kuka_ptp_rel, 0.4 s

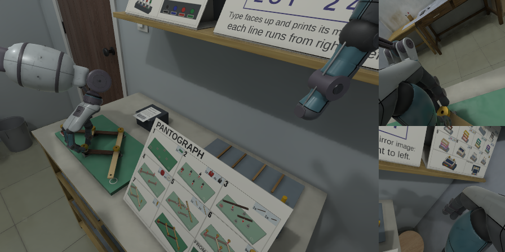R joints 148 38 -81 117 -92 115 -78, 591 -99 522, 0 -1 -100, 87 -50 0, 119, tips 21 -14 152, 30 130 154, 6 130 155. L joints 79 98 -71 111 112 -97 -139, 359 580 69, 1 -1 -100, 87 48 1, 16, tips 23 -40 153, 33 -77 154, 9 -77 155. Torso joints 436. Base. Camera 334 -136 609, 48 66 -58, 83 -56 6

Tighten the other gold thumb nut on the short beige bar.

R: PTP_REL {A1 0.00, A2 -0.08, A3 -0.02, A4 -0.04, A5 0.00, A6 0.01, A7 0.03}
L: PTP_REL {A1 -1.61, A2 -1.94, A3 2.11, A4 5.45, A5 -12.61, A6 -7.29, A7 -17.22}
L: GRIP(1.6)
